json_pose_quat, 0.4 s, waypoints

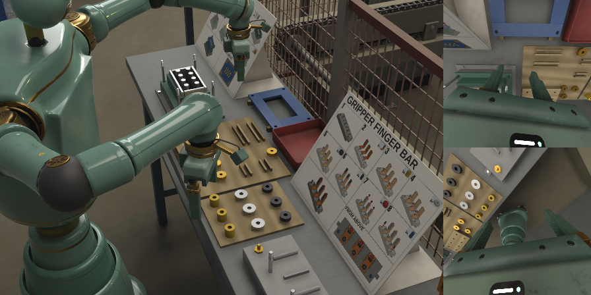R 472 -246 220, 0 -1 -100, -17 -98 1, 110. L 505 383 155, 0 -1 -100, 21 -98 1, 55. Base. Camera 607 -1144 1041, -8 79 -61, 100 9 -2
{"right": {"position": [0.472, -0.246, 0.220], "rotation": [0.003, 0.996, -0.087, -0.002], "gripper": 0.110}, "left": {"position": [0.505, 0.383, 0.155], "rotation": [0.004, 0.994, 0.106, 0.002], "gripper": 0.055}, "base": [0.000, 0.000, 0.000]}

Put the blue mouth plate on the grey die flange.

{"right": {"position": [0.471, -0.245, 0.220]}, "left": {"position": [0.527, 0.384, 0.149], "rotation": [0.004, 0.942, 0.335, 0.003]}}
